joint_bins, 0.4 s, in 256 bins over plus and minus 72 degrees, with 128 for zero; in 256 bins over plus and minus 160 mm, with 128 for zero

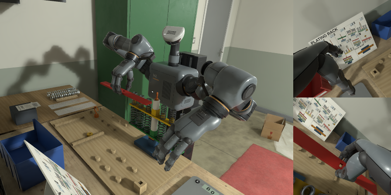R joints 120 41 -76 110 88 -85 90, 474 117 1187, -1 -1 -100, 99 12 -1, 28, tips 16 23 123, 25 67 124, 6 67 125, -14 43 56. L joints 36 88 -1 78 98 -85 6, 560 532 1173, 0 -26 -97, -100 1 0, 96, tips 17 13 122, 29 -106 123, 6 -107 125, -18 -107 121. Torso joints 617. Camera 898 808 1486, -59 -72 -38, -79 61 6

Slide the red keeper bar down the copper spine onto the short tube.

142 107 135 107 137 120 131 34 128 128 128 128 128 128 128 128 128 128 128 128 128 128 128 128 128 128 128 255 128 128 128 128 128 128 128 128 128 128 128 128 128
